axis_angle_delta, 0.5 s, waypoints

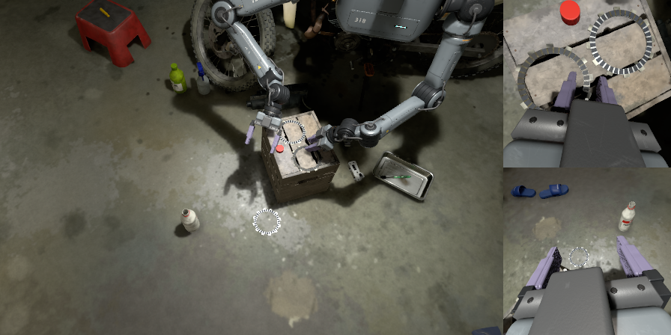R 455 -332 440, 80 -14 -58, -17 -98 0, 94. L 337 -138 328, -3 -59 -81, -100 5 0, 36. Base. Camera 1122 -207 1613, -43 -10 -90, -23 97 0

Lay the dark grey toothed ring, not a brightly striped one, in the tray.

right position: 0.0 0.0 0.0
left position: 0.1 -0.1 -1.4; rotation: -0.36 -0.39 0.85 0.1
base: 0.0 0.0 0.0
